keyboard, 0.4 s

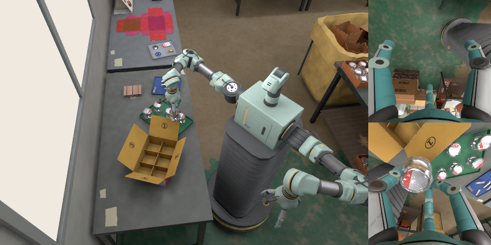R -69 1237 1095, 3 100 4, -8 -4 100, 42, tips 0 -66 147, 8 4 147, -10 4 147. L 385 1104 424, 0 100 0, -67 0 74, 142, tips 0 82 147, 71 -41 147, -71 -41 147. Base. Camera 2345, 0 78 62, 100 1 0

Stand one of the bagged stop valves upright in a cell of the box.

R> a14 f9 s31 k1 q16 j1 x15
